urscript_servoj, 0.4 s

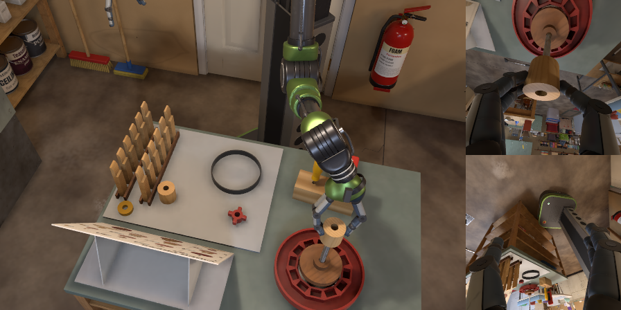R joints 40 0 114 36 -102 144, 389 -378 231, -19 25 -95, -96 -27 12, 126, tips 0 -75 146, 12 74 147, -12 74 147. L joints 60 16 98 -33 -85 -94, 330 742 275, 32 31 -90, -78 62 -6, 44, tips 0 31 145, 12 -30 146, -12 -31 147. Torso joints 837. Base. Camera 802 1046 1233, -32 -51 -80, -85 52 0
servoj([0.6906, 0.0004, 1.9982, 0.6350, -1.7865, 2.5080]) # right
rq_move(0) # right
set_thumb([0.000, -0.075, 0.146]) # right
set_index([0.012, 0.074, 0.147]) # right
set_middle([-0.012, 0.074, 0.147]) # right
servoj([1.0527, 0.2870, 1.7180, -0.5738, -1.4908, -1.6482]) # left
rq_move(166) # left
set_thumb([0.000, 0.031, 0.145]) # left
set_index([0.012, -0.030, 0.146]) # left
set_middle([-0.012, -0.031, 0.147]) # left
set_torso([0.837])
set_base([0.000, 0.000, 0.0000])

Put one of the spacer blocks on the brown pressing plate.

servoj([1.0526, 0.2478, 1.5872, -0.5883, -1.3490, -1.5535]) # left
rq_move(195) # left
set_thumb([0.000, 0.015, 0.141]) # left
set_index([0.012, -0.018, 0.143]) # left
set_middle([-0.012, -0.017, 0.144]) # left
set_base([0.000, 0.000, 0.0002])
